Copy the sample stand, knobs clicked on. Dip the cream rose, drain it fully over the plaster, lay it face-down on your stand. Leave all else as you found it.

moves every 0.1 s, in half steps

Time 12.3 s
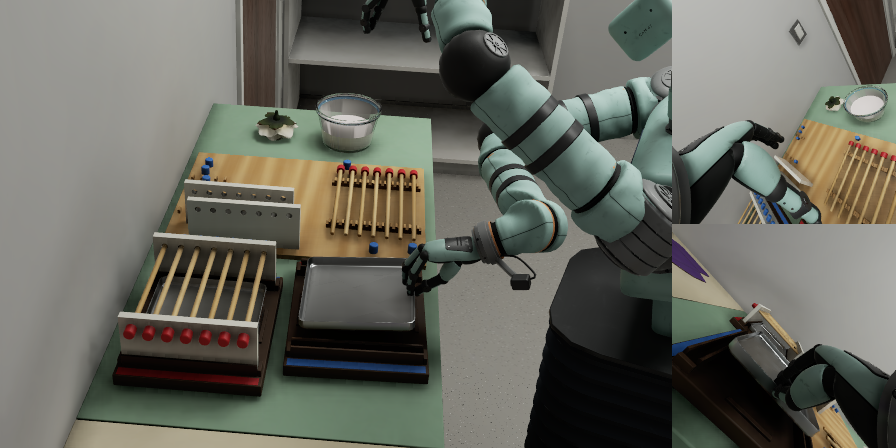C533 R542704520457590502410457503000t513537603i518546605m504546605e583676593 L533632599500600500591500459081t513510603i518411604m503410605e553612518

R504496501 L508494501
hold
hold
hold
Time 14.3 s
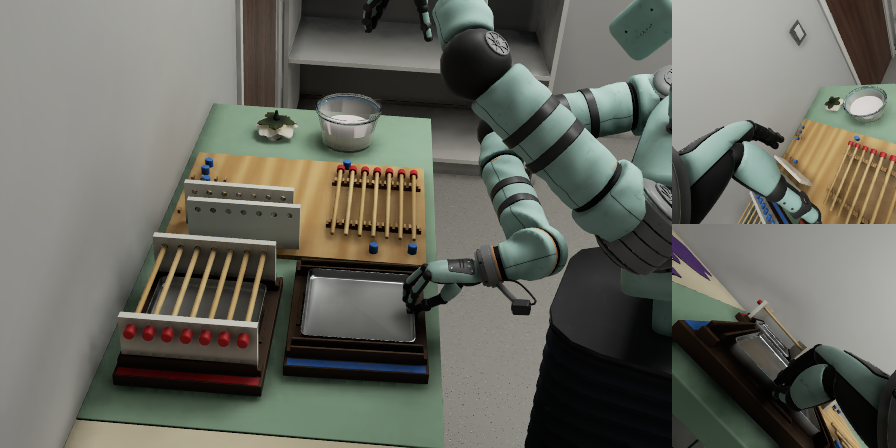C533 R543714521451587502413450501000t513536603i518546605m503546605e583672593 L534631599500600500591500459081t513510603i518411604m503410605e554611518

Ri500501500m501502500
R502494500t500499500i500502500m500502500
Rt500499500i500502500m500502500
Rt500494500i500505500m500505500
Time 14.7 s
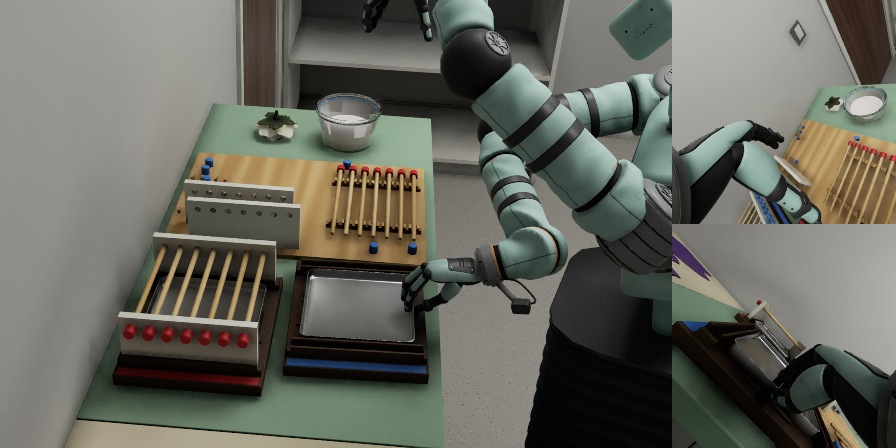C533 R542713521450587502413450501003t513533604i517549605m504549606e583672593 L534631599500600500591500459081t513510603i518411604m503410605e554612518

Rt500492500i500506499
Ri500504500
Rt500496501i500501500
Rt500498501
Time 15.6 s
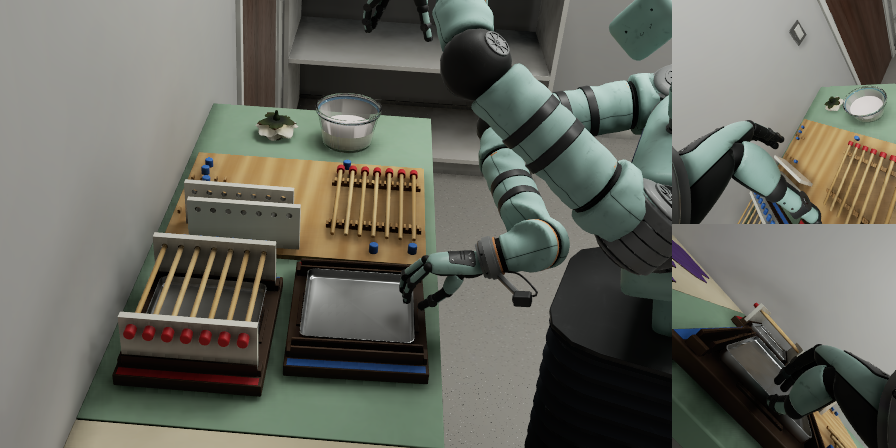C533 R542709521450587502413450501015t513526605i517553605m504553606e582669593 L534632599500600500591500459081t513510603i518411604m503410605e553612518

R504460499e495446497
R504476499e498466498
hold
R502496502
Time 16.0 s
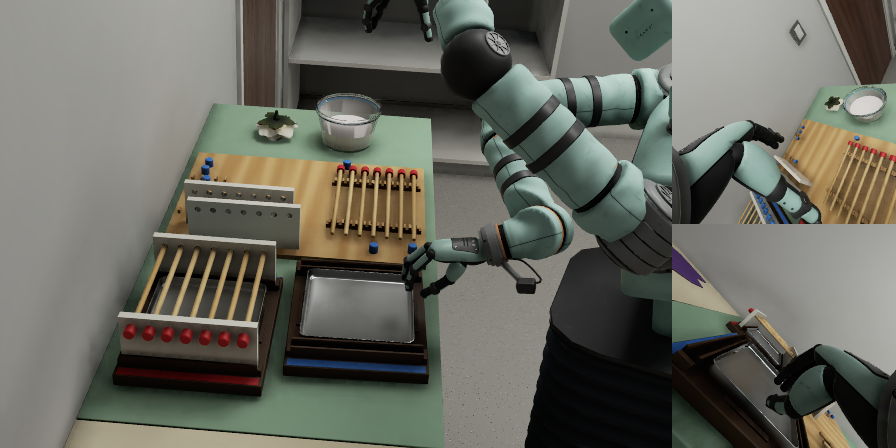C533 R543704521450587502413450501015t513526605i517553605m504553606e581661592 L534632598500600500591500459081t513510603i518411604m503410605e553612518

hold
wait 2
Li501500500m501500500
Li502500500
Lm502500500
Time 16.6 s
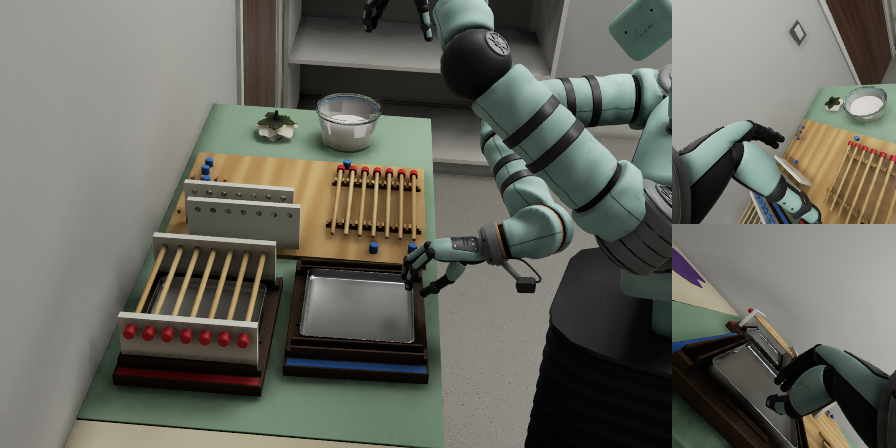C533 R543704521450587502413450501015t513526605i517553605m504553606e581661593 L534631599500600500591500459081t513510603i519411604m504410605e554612518

hold
hold
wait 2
R509496515 L491508496498508502500t500498501i500505501m500503500
R516496532 L477522494497516507500t500492501i500511501m500508500
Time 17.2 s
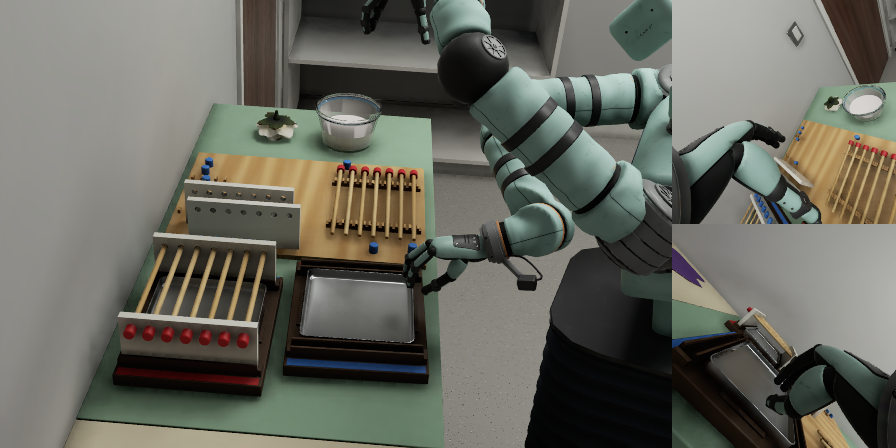C533 R544703523450587502413450501015t513526605i517553605m504553606e581661594 L532633598499600499590501455081t513510604i520414605m505412605e552613518

R523498549 L464534492496520509500t500488501i500514501m500512500
R530498564e500498559 L456542492494524509500t500488501i500512500m500512500
R535498571e504494566 L450548491492528512500i500511500m500512500
R536498575e508498568 L447552487492532514500t500494499i500511500m500512500
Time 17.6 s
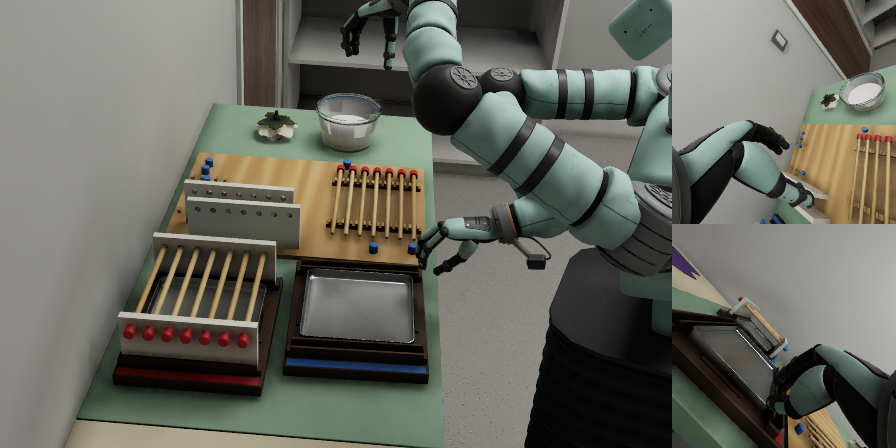C533 R550703537450587501413450501015t513526605i517553605m504553606e581661606 L521644596490599495579505438056t513496606i520429606m505427605e545622513

R535498571e510498567 L447552487492532514500t500497498i500511500m500512500
R529498562e511498559 L445554486492532514500t500494499i500512500m500512500
R523498547e510498545 L445554486492532514500t500490500i500506500m500512500
R516498532 L445554486494532513500t500489500i500506500m500505500
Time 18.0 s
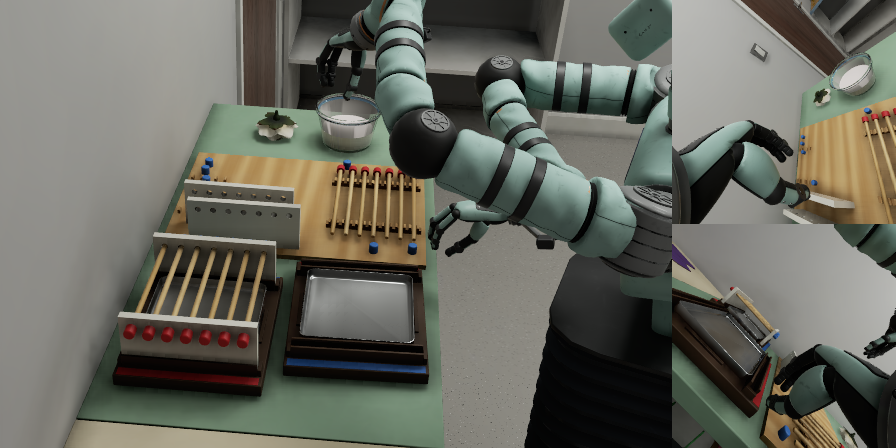C533 R555703550450587501413450501015t513526605i517553605m504553606e584661619 L507656593478597493560508420035t513489605i520441606m505441605e538635507

R509498515 L445554486492532514500t500489500m500505500
R505498503 L445554486492532514500i500501500m500501500
L445552486492532514500t501489498i499508498m500508498
L445554486492532514500t500499500i500501500m500501500
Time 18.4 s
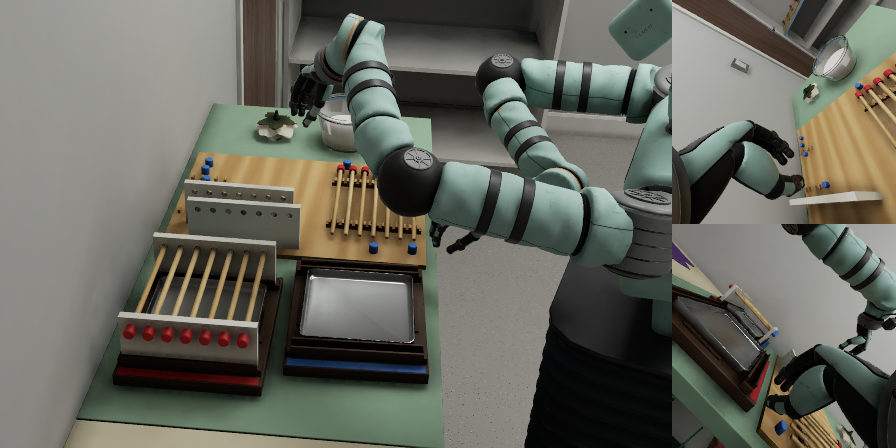C533 R556704551450587502413450501015t513526605i517553605m504553606e584661621 L494669590467594494538508408019t513478604i519446605m505446605e535647503

L445554488492532514500t500496499i500503499m500502499
L445554488492532514500t501481494i499508498m499508497
L445552488492532514500t499500500i501498500m500499500
L447552485492532514500t499503501m500497501
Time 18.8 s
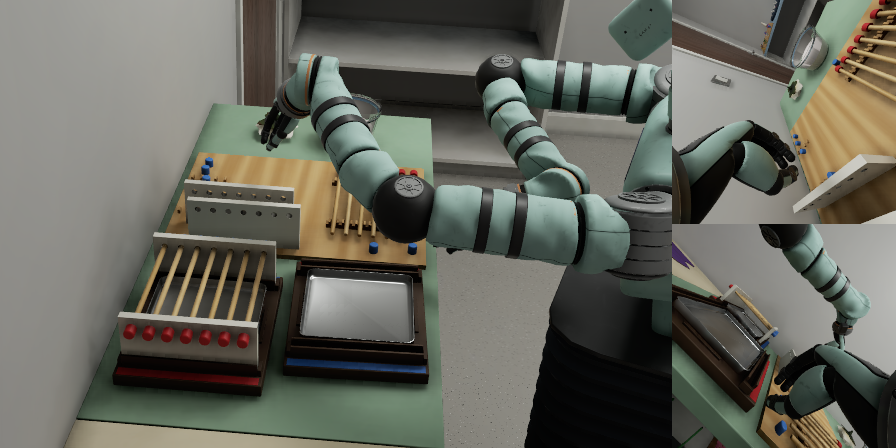C533 R556704551450587502413450501015t513526605i517553605m504553606e584661621 L480682587458591498513504401008t513470602i519449604m505449604e534657502

L453546488494530513500
L459540489494524511500
L468532492494520509500
L477522494496516509500
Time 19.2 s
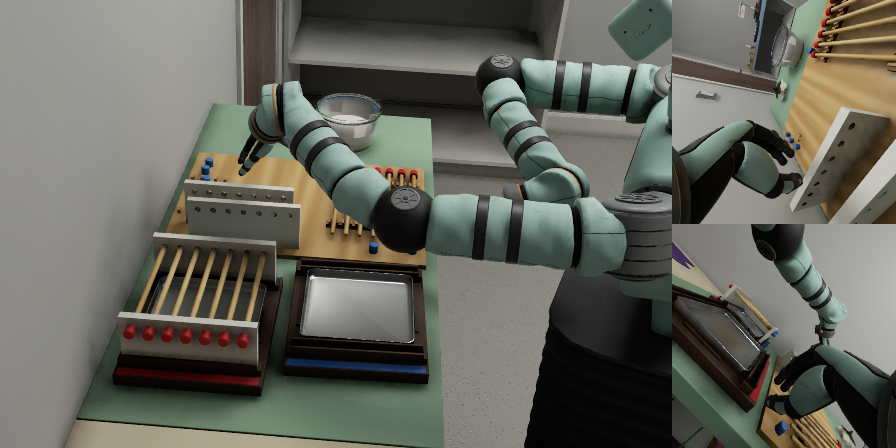C533 R556704551450587502413450501015t513526605i517553605m504553606e584661621 L471691585451587503495501400020t512477604i520445605m505444605e535663505

L489512498
L500500498500502502500
hold
hold
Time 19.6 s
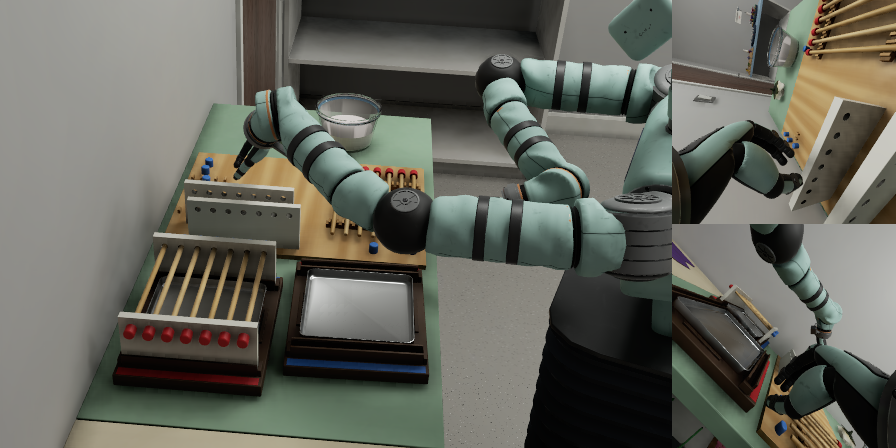C533 R556704551450587502413450501015t513526605i517553605m504553606e584661621 L469692585450586504493500400020t512477604i520444605m505444605e535664506

hold
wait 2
L504514499
L504534499
L504546499
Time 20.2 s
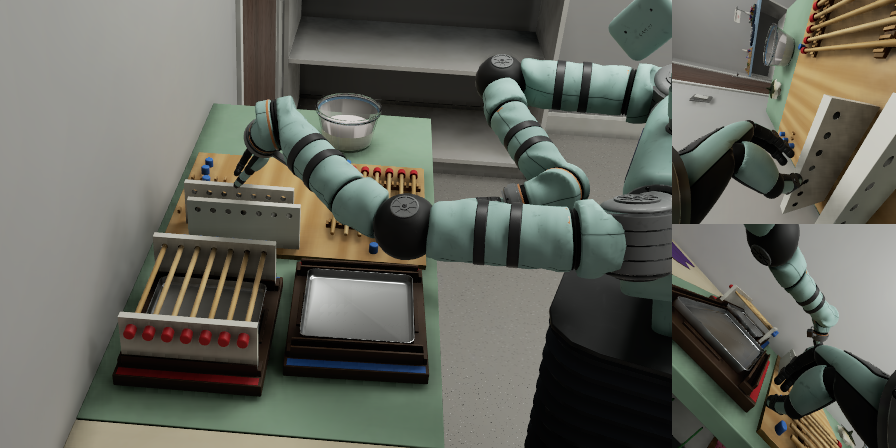C533 R556704551450587502413450501015t513526605i517553605m504553606e584661621 L469697585450586504493500400020t512477604i520444605m505444605e535666505

L504552499
L504544501
L502532500
L504514499
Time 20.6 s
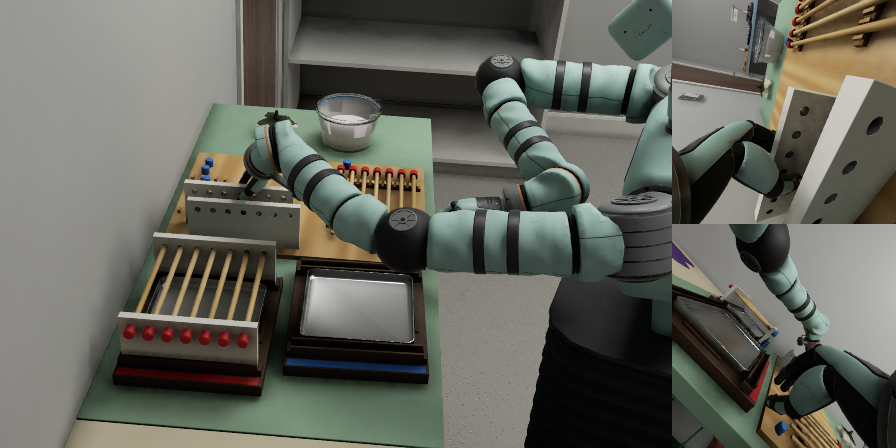C533 R556704551450587502413450501015t513526605i517553605m504553606e584661621 L469707585450587504493500400020t512477604i520444605m505444605e536672505

hold
L504496499
Lt500498500i500502500m500502500
Lt500495500i500504500m500504500
Lm500504500
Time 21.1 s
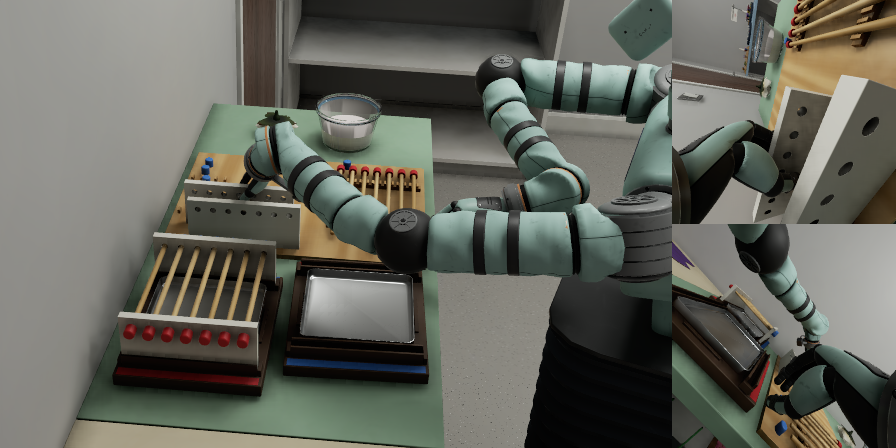C533 R556704551450587502413450501015t513526605i517553605m504553606e584661621 L469707585450586504493500400015t512475604i520447605m505447605e536672505

Li500504500m500505500
Lt500496500i500504500m500505500
Li500504500m500505500
Lt500501500i500505500m500499500
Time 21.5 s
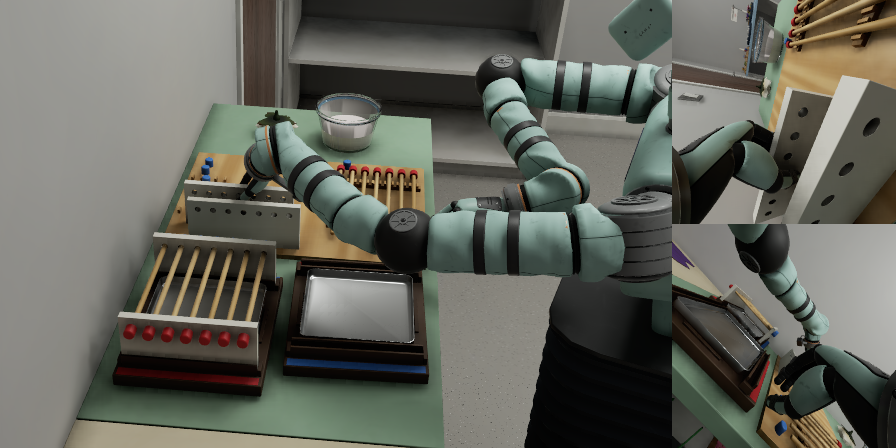C533 R556704551450587502413450501015t513526605i517553605m504553606e584661621 L469707585450586504493500400009t512473605i521450605m505451606e536672505

Lt501496499i499501500m500502499
Lt502487495i498504498m500505497
Lt503478492i498507497m499510496
Lt502479491i498509496m499510495
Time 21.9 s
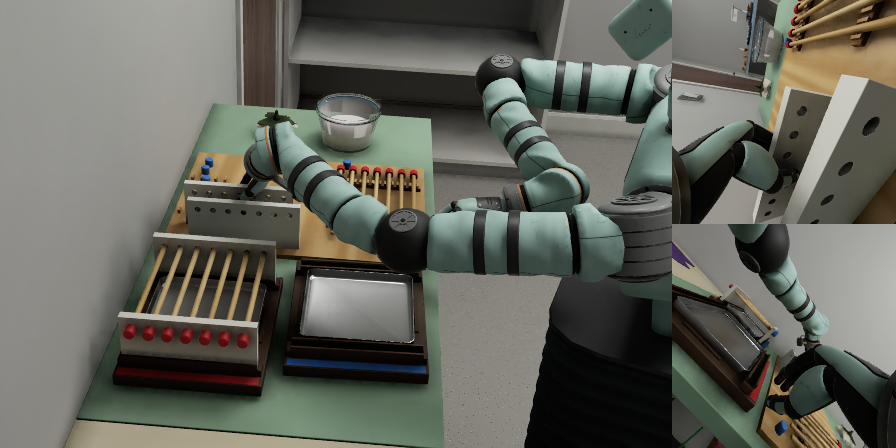C533 R556704551450587502413450501015t513526605i517553605m504553606e584661621 L469707585450586504493500400007t513470604i520451605m505451605e536672505

Lt502480492i498510496
Lm500510495
hold
Li499510496
hold
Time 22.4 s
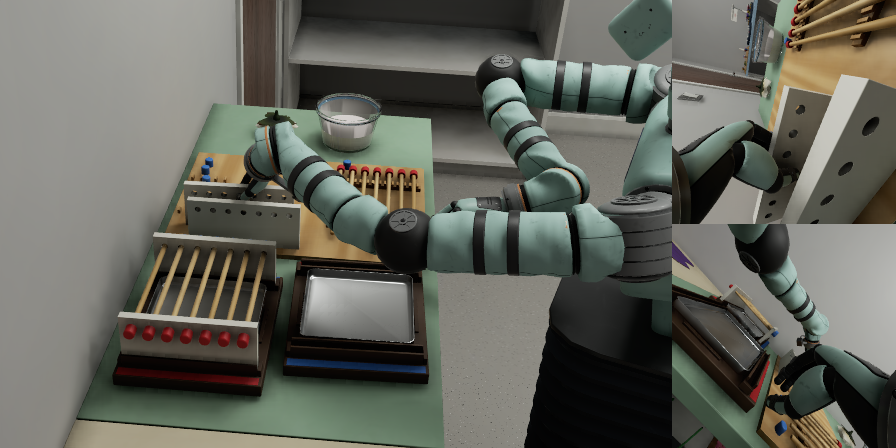C533 R556704551450587502413450501015t513526605i517553605m504553606e584661621 L469707585450586504493500400007t513470604i519451605m506451605e536672505

hold
hold
hold
L504494499
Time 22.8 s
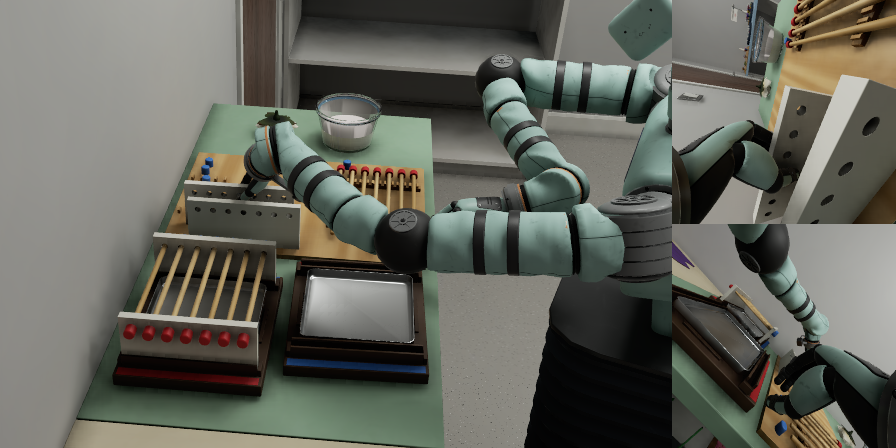C533 R556704551450587502413450501015t513526605i517553605m504553606e584661621 L469707585450586504493500400007t513470604i520451605m506451605e536672505

hold
hold
hold
R512496520 L504476499
R521496539 L506454497
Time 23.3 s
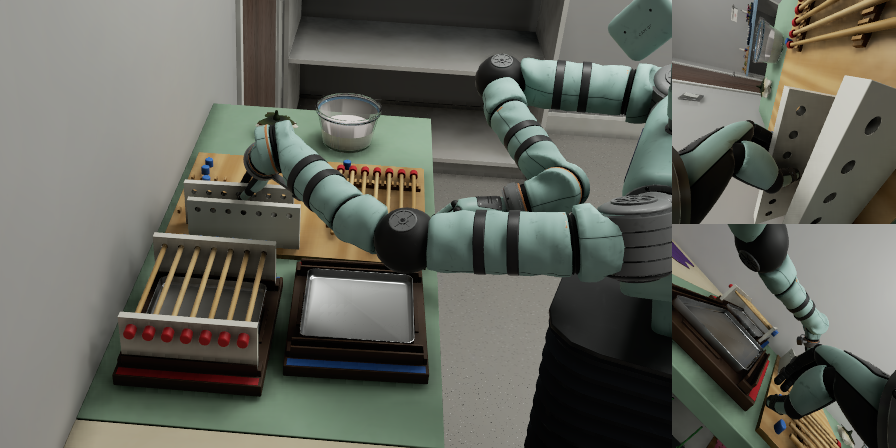C533 R556704552450587502413450501015t513526605i517553605m504553606e585661623 L469705584450586504493500400007t513470604i520451605m506451605e536671505

R522498543e519512547 L515440493
R519498537e520524545 L526432487
R512498520e513518528 L537430477500500498500
R505498505 L547432467
